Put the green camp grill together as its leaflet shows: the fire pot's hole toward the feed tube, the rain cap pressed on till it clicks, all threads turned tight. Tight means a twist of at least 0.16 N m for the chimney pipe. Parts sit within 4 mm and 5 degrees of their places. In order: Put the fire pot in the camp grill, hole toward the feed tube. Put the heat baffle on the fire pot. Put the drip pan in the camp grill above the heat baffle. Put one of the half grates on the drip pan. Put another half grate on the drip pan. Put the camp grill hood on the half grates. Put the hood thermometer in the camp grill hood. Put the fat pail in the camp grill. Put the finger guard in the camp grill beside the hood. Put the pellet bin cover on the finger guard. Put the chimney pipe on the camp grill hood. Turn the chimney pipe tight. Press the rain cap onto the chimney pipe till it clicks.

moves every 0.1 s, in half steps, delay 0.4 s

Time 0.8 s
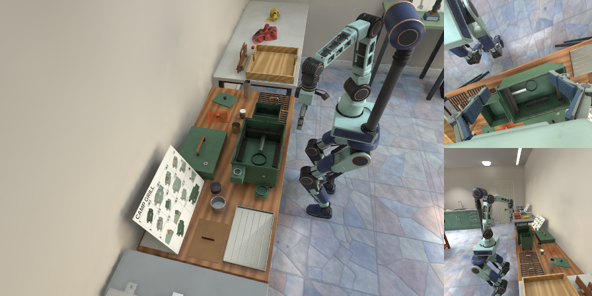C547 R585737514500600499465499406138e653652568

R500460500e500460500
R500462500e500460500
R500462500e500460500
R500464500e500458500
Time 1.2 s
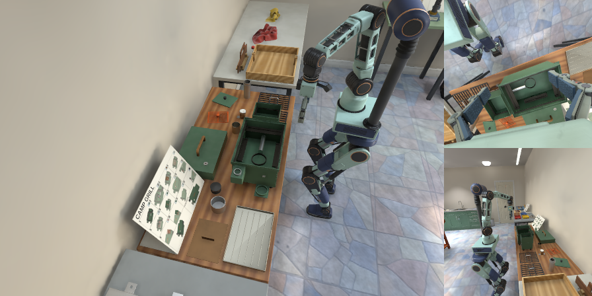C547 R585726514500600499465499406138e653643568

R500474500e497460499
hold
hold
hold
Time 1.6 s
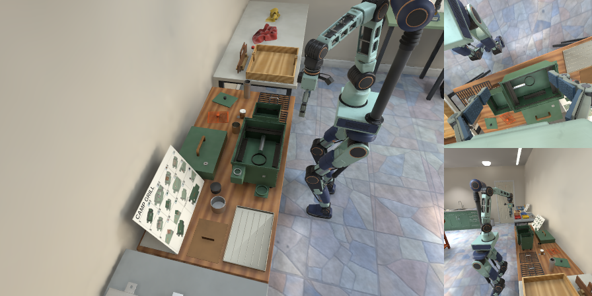C547 R585718514500600499465499406138e653634568

hold
hold
hold
B500502500
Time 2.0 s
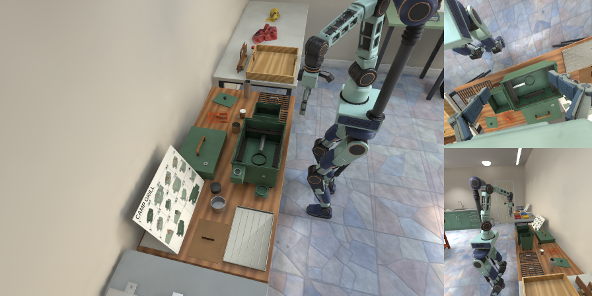C547 R585716514500600500465500406138e653631568

B501504501
B501507501
B501510502
B502514502
B502517502
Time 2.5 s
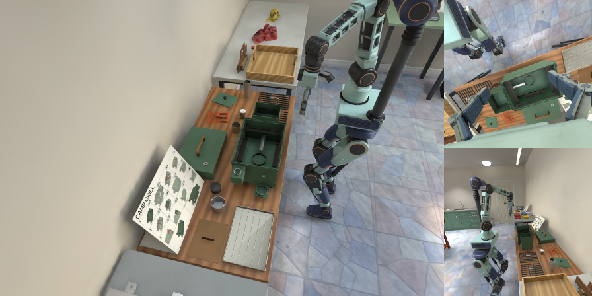C547 R585716513500600499465499406138e652631567

B503519503
B503522504
B503524504
B503526504
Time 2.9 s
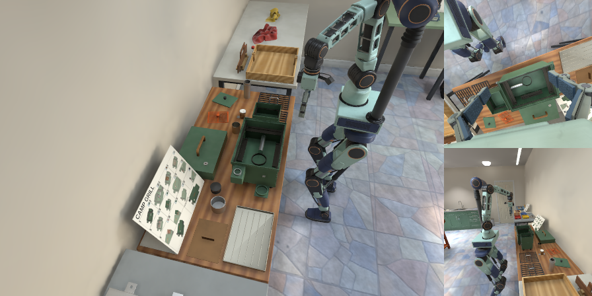C547 R582716508500600499466499406138e650631562

B504529504
B504531505
B504533505
B505534505
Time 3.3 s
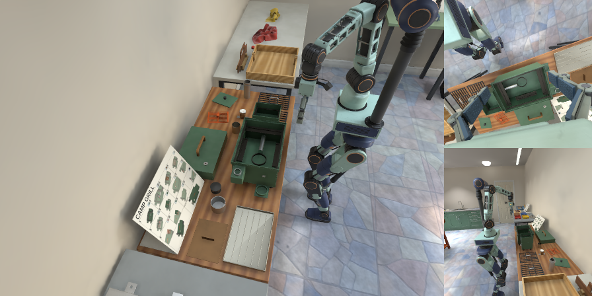C547 R578716497500600499467499406138e645631552

B505536505
B505537506
B505538506
B505538506
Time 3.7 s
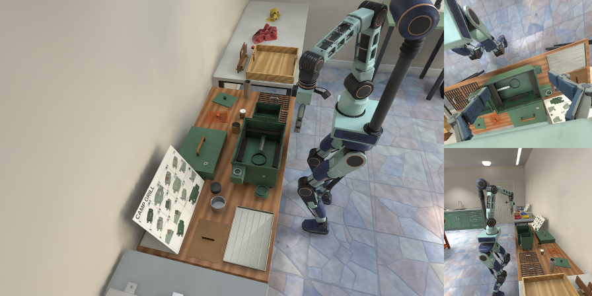C547 R573716483500600499468499405138e638631539

B505539506
B505540506
B505539506
B505538506
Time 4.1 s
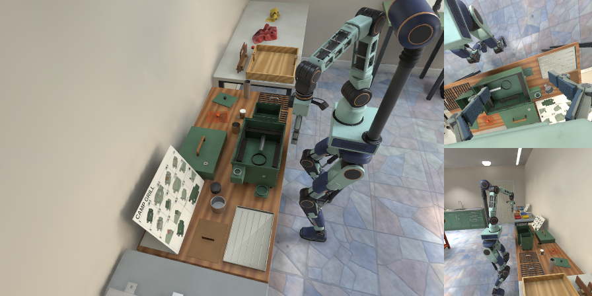C547 R566716467500600500470499405138e631631524

B505538506
B505538506
B505536506
B505535505
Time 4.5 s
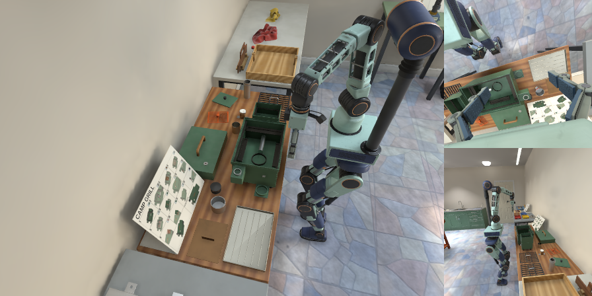C547 R560716449500600500472499404138e624631508

B504534505
B504532505
B504531505
B504529504
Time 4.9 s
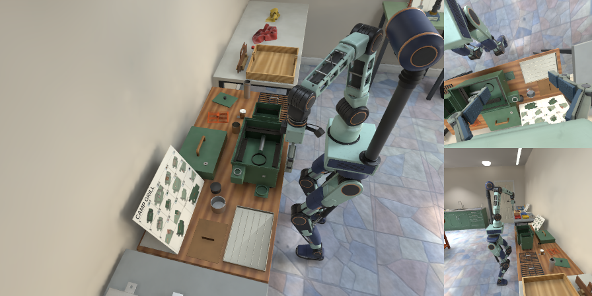C547 R555716433500600500473499404138e617631492

B504527504
B503524504
B503521503
B503518503
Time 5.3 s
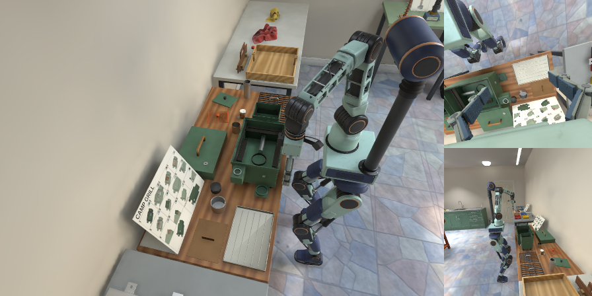C547 R550716419500600500475500403138e612631479

B502516503
B501514502
B501511501
B501507501
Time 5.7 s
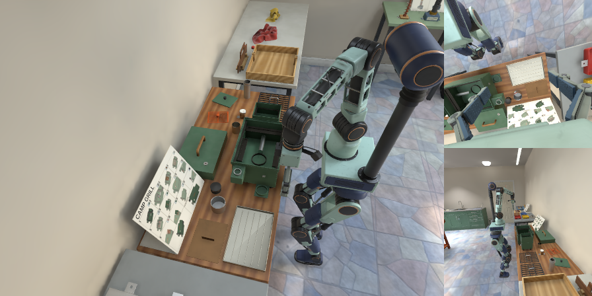C547 R547716409500600500476500403138e608631470

B501504501
hold
hold
hold
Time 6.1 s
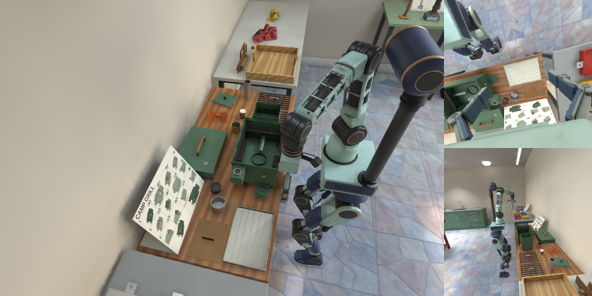C547 R546716404500600500476500403138e607631465

R490498522500498500500
R477496543500496500500
R466496567500494500500
R458496584500494500500
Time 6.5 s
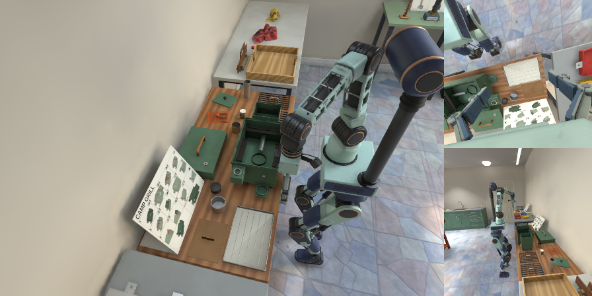C547 R546716404500600499476499403138e606631465

R454494595500494500500
R450494601502494499500
R448494606502494499500
R447496607502494499500
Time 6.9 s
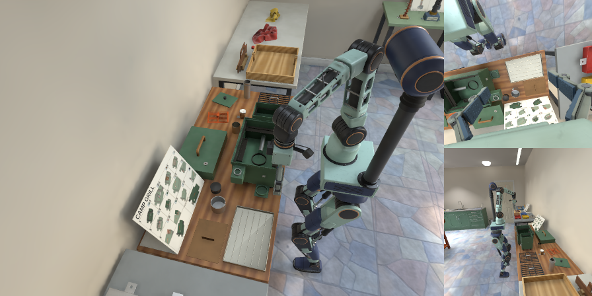C547 R539715417500600499480499402138e609631468

R448496606502494499500
R448498604503494501500
R447498602501496502500
R448498604501496502500
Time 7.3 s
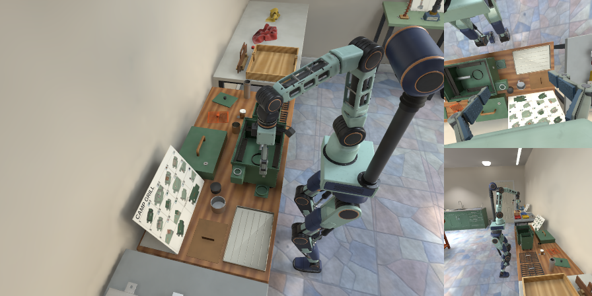C547 R527714439500600499485499401138e608631470

R448500604503494501500
R449500603502494499500
R449502603502494499500
R448504604503494501500
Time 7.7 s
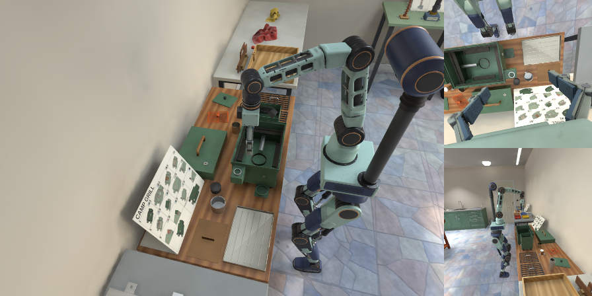C547 R515714462500600499489499401138e601632474

R448506604501494502500
R449508603501494502500
R450512601503494501500
R453518593503496501500
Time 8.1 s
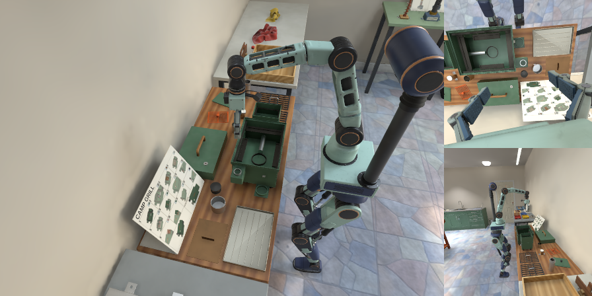C547 R504714485501600500494500400138e590636480

R462526572501496502500
R475528548501496502500
R490518522
R496506506
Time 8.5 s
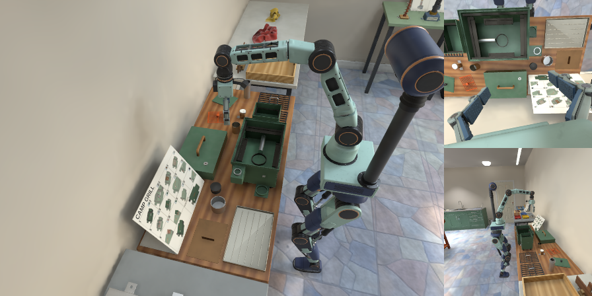C547 R493716507501600500499500400138e578643488

hold
hold
hold
hold
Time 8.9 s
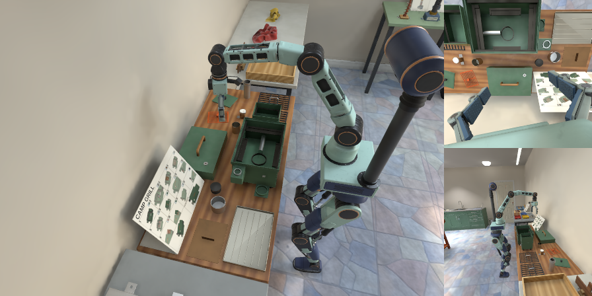C547 R489720514500600500501500400138e574646491

hold
R498518481500496500464
R494538461500490500500
R490560439500488500500
R490574428500488500500
R489584420500488500500
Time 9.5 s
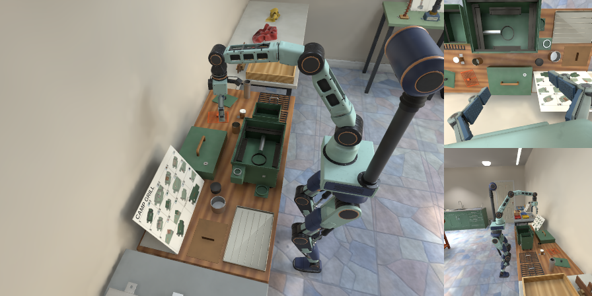C547 R489721513500600500501500400138e574645491

R486590414500488500500
R486590414500488500500
R489590415500488500500
R488592418501488502500
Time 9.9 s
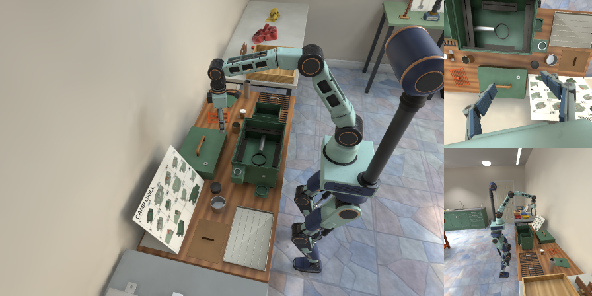C547 R487735499500600500510500400102e571646487

R487594416499490503500
R488596418498490501500
R488596422500488500500
R488600422501488502500
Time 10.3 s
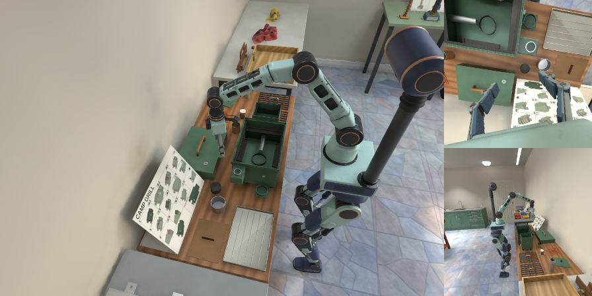C547 R485755481501600500519500402102e563652481

R489600426499488503500
R491598436499490503500
R494596446498492501500
R495580463500492500500
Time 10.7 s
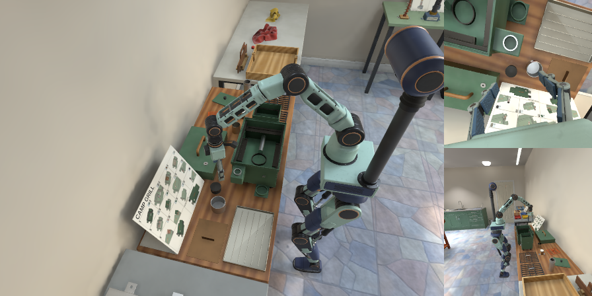C547 R482776463501600501527500404102e553662474

R496558480
R499530492499498503500
hold
hold
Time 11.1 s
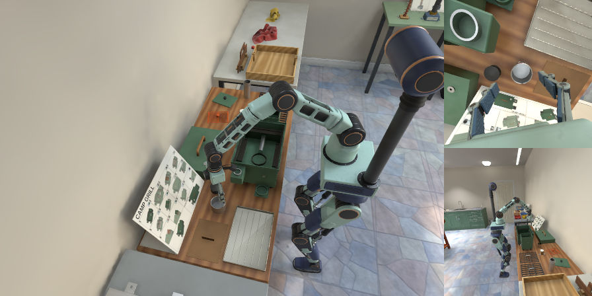C547 R480798449501600500534500406102e544674468

hold
hold
hold
hold
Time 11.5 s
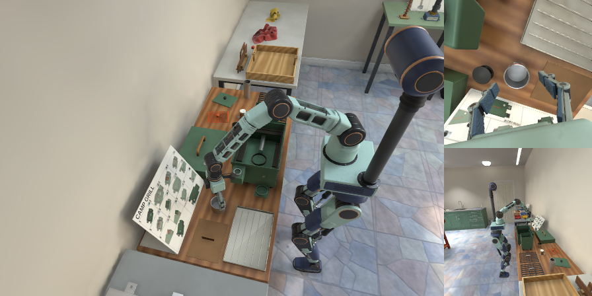C547 R480803448500600500535500406102e543676467

R499512503500492500500
R498528505500484500500
R500540504
R502546504500496500500
R501540502
R500530500
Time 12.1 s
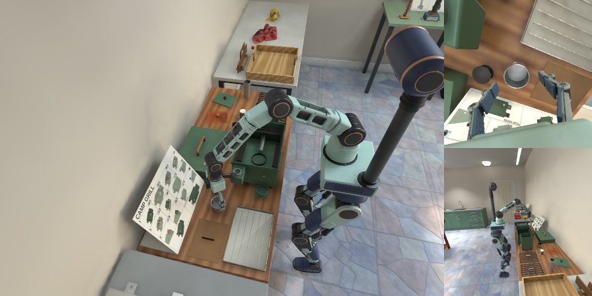C547 R480805448500600500539500408102e542678467

R500516500
hold
hold
hold
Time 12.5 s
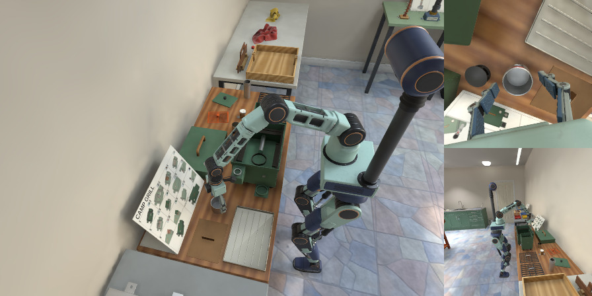C547 R480814449500600500542500409102e540683467

hold
R500500500500500500460
R500500500500500500460
R500500500500500500460
R500500500500500500460
R500500500500500500460
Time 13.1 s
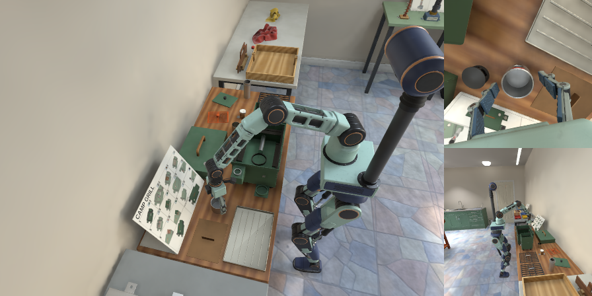C547 R480815449500600500542500409102e539684467

R500500500500500500460
R500500500500500500490
R500500500500500500490
R500500500500500500490
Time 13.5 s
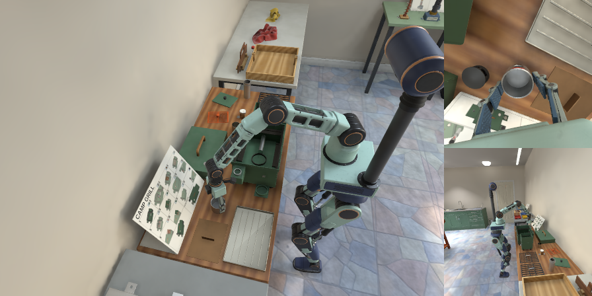C547 R480815449500600500542500409072e539684467

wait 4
R500476500
R500450500
R500418500
R503400501499498498500
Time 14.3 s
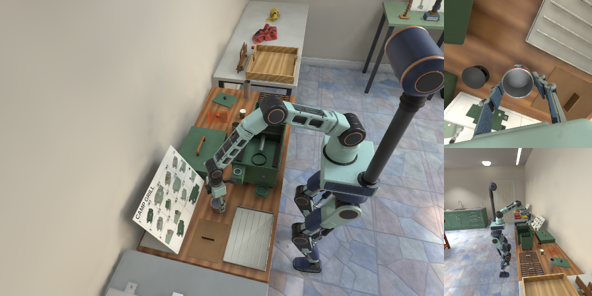C547 R480815449500600500542500409071e539684467

R505386507500492500500
R511388515500488500500
R520388526499484498500
R530396537499482498500
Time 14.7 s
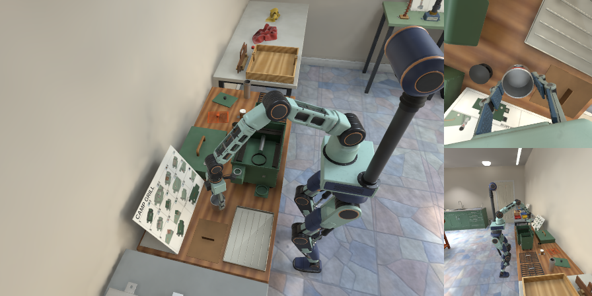C547 R480802449500600500542500409071e545673469

R538404547499478498500
R546416554501474497500
R552432564499470498500
R558446573499468498500
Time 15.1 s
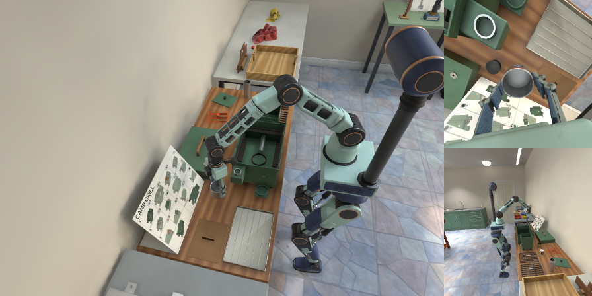C547 R483778453499600500552500414071e556658474

R562460575499468498500
R564472577501466497500
R566486580501466497500
R567496582500466500500
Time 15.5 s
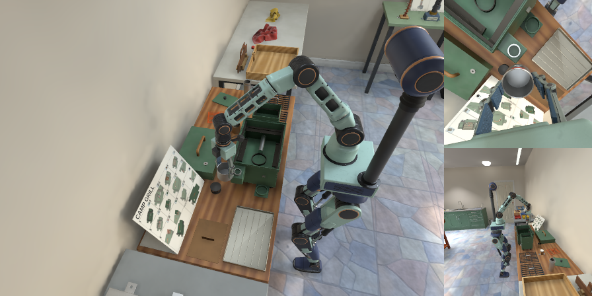C547 R494761466499600500568500427071e570646482

R566506580500468500500
R568512579501466497500
R565520578501466497500
R563530577500466500500
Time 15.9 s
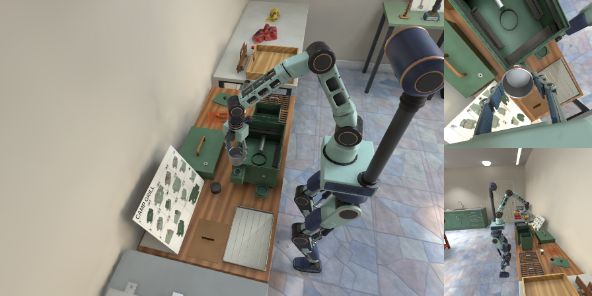C547 R508757483499600500585500447071e584639488

R563540573500466500500
R559550570501468497500
R553564562501468497500
R545576552500470500500
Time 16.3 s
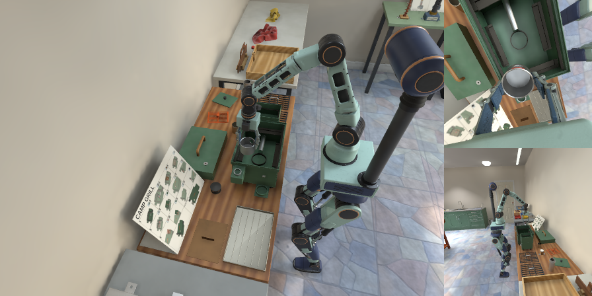C547 R522761501499600499595500470071e592637492

R528586534500480500500
R513590514502488499500
R503576501
R499554498
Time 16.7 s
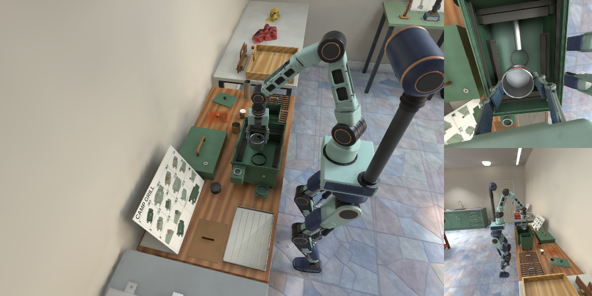C547 R534773515500600499600500494071e591640502

R499526498
R500508500
hold
hold
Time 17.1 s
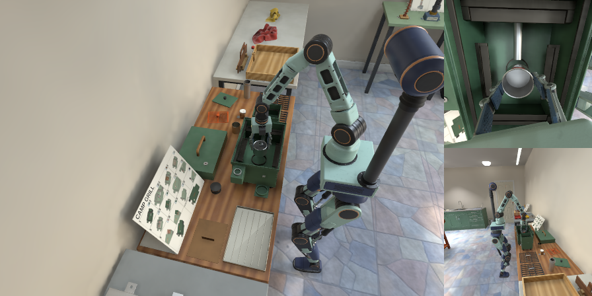C547 R537791518501600499600500503071e581648509

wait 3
R499506503501500502500
R500516504
R500522504
R499522503
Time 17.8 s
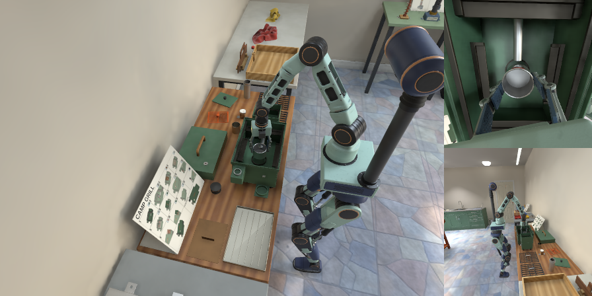C547 R537794518500600500600500502071e580648509

R500528500
R502536499
R502534499
R500524500
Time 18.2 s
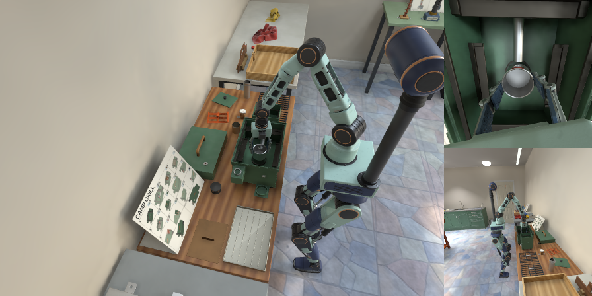C547 R536798519499600500600501502071e577651511

R500514500
R500512500
hold
hold
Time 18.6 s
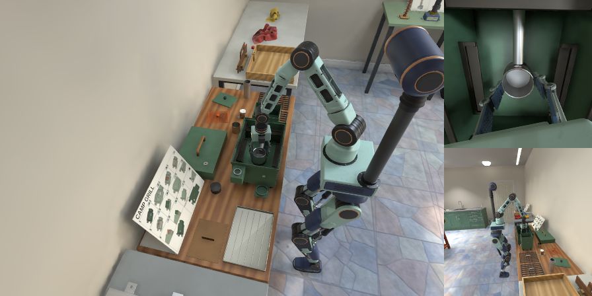C547 R537805519499600500600501502071e572655512

hold
R502502499500498500517
hold
hold
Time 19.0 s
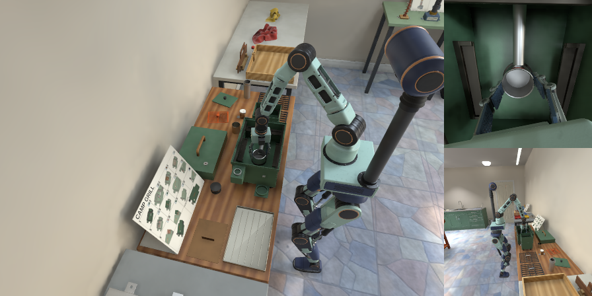C547 R536807519499600500600501502071e571656512

hold
hold
hold
hold
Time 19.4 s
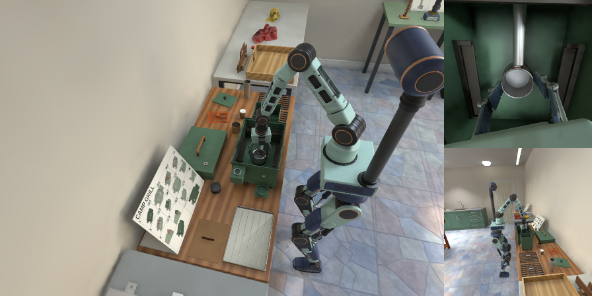C547 R537807519499600500600501503088e571656512

hold
R500474500
R497446499500502500460
R496420495500508500460
R492406486500514500460
R480402469500522500460
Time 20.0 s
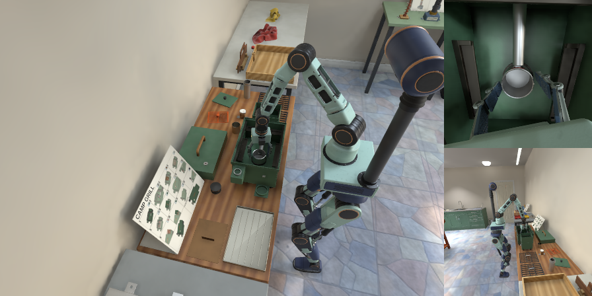C547 R537805519499600500600501503088e572655512

R469408450499530498471
R458426435499534498500
R450438426500536500500
R449452420500538500500
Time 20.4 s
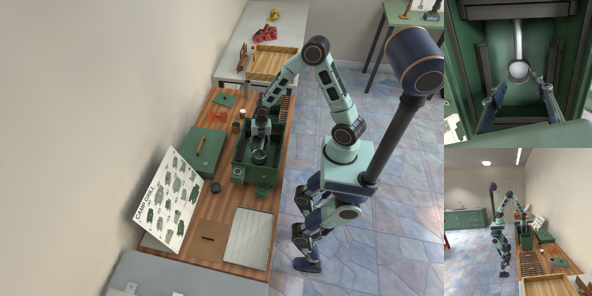C547 R535785516498600501600502492049e584644504

R448464416497538499500
R444472413498538501500
R444480413500538500500
R442486408500538500500
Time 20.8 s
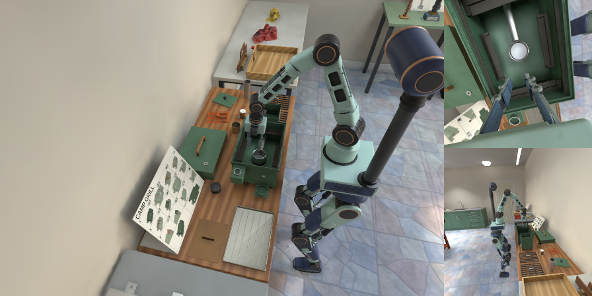C547 R525771500499600501594501466034e587639492

R442494408498538501500
R443500409498538501500
R443502411500538500500
R443508409501538502500
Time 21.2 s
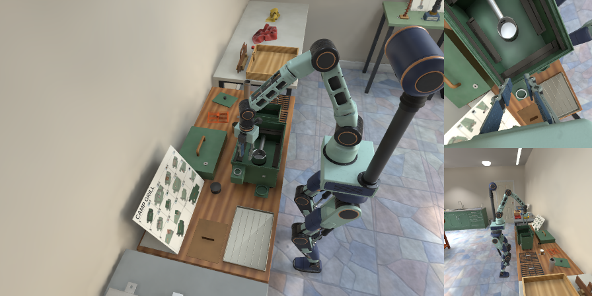C547 R513766480500600501580501441034e580641484

R444512407499538503500
R446518412499536503500
R443522411499536503500
R443526411501536502500
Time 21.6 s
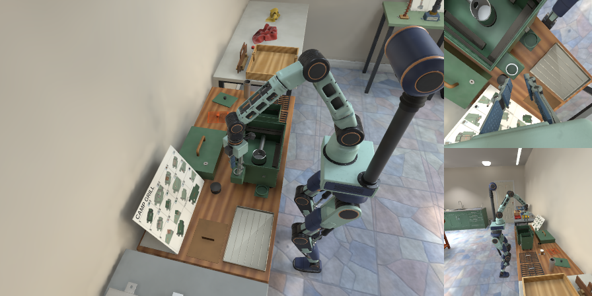C547 R500767460501600501560501420034e570646476

R446530412501536502500
R449538415499536503500
R448544418499536503500
R450550421499536503500
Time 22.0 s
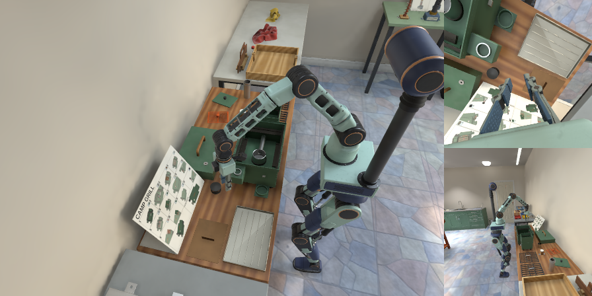C547 R488771440501600501535501406034e559656464

R453558423499536503500
R455570428499534503500
R458580435500532504500
R468586448500528504500
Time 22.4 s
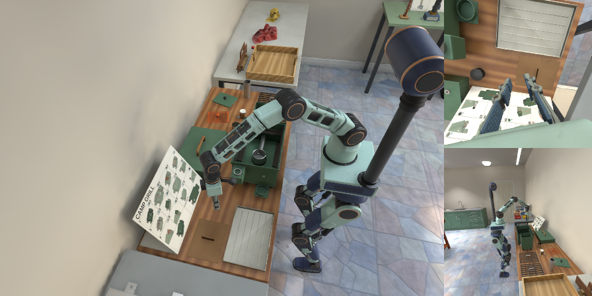C547 R477780422501600501508501400034e549672452

R477588462499524503500
R485576480499516503500
R491558491497510503500
R497530497
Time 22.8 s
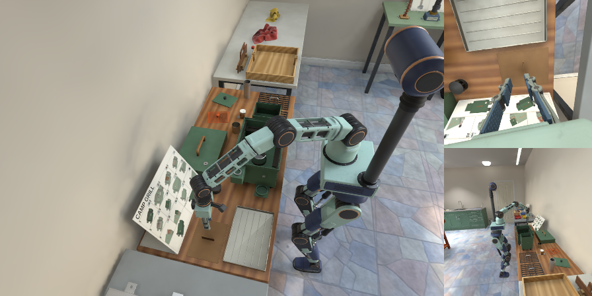C547 R469797408501600501483501401034e542694441

hold
hold
R499498503500500500500
hold
